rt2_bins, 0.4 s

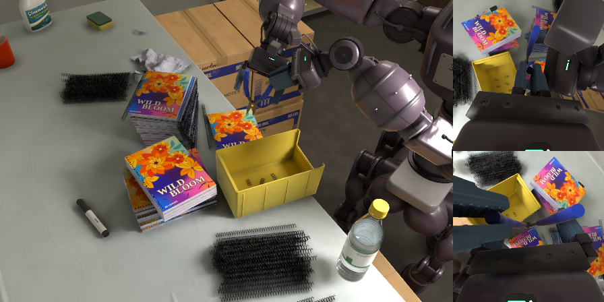R 661 -383 274, 74 22 -64, 53 -77 35, 94. L 641 -340 324, 47 -70 -54, -82 -57 3, 11. Camera 1334 124 939, -51 -46 -73, -68 73 1

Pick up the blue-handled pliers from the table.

0 127 130 128 128 128 128 106 128 128 128 128 128 128 254
